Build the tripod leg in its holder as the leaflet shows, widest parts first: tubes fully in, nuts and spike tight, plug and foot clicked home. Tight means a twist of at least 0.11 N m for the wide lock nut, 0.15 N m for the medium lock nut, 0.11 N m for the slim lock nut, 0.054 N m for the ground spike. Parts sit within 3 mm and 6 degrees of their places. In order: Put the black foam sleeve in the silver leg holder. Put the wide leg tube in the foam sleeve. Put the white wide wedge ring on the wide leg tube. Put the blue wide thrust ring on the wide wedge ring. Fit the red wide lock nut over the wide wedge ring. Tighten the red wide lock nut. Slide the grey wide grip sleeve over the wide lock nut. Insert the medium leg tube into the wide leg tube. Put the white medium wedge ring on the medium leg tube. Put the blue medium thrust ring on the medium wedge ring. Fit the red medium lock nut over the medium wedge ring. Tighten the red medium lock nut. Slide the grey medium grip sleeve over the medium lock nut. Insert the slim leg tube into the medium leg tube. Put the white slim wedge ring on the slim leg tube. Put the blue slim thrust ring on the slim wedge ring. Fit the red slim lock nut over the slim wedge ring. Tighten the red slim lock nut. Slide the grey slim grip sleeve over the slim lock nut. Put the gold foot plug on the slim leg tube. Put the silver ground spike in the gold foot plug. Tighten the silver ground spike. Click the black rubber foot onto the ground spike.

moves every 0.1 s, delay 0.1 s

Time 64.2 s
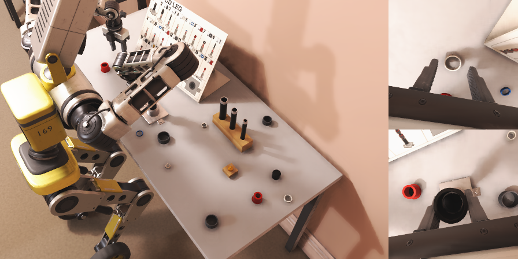C552 R460772503534591524558500418041e490684451 L416792587500600501584501446052e349714579

R500519500e501511508
R500512500
R500504500500500500514
R500501500
hold
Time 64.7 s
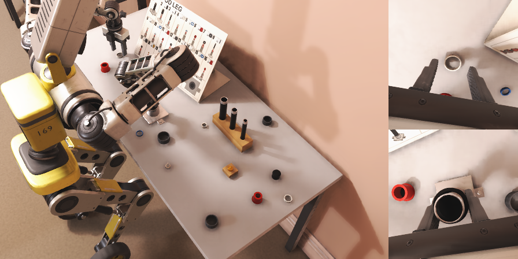C552 R461780503534591524558500418054e490689455 L416792587500600501584501446052e349714579

hold
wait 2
R500498500
R500490500
R500481500
R500475500
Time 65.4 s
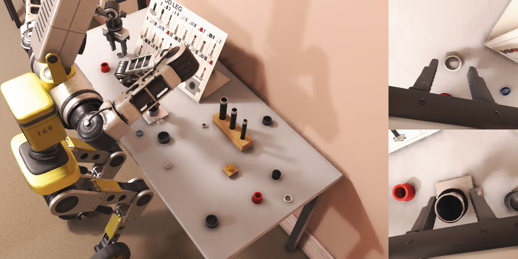C552 R461778503534591524558500418055e490688454 L416792587500600500584501446052e349714579

R500471500
R500469500e497481486
R502469500e498482484
R509471498498497502500e504487476
R518473496497493504500
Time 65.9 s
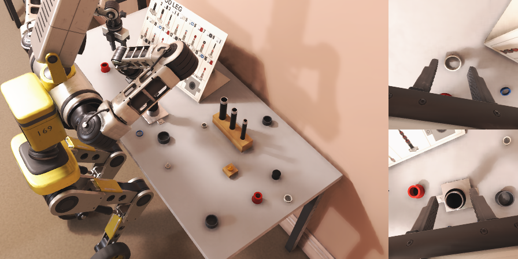C552 R461763503534591524558500418055e490679447 L416792587500600500584501446052e349714579

R533476493496490505500
R547481491494487506492
R555487489493485507500
R557491487492484507500
R558495487491483507500
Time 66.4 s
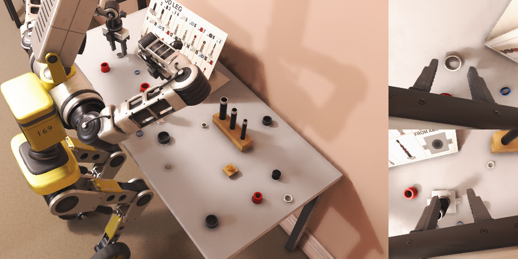C552 R480751499519596521573500431047e499682423 L416792587500600500584501446052e349714579

R558498487491483506500
R559500487491483505500
R558503487491483504500
R555509487492485503500
R548514489493488502500
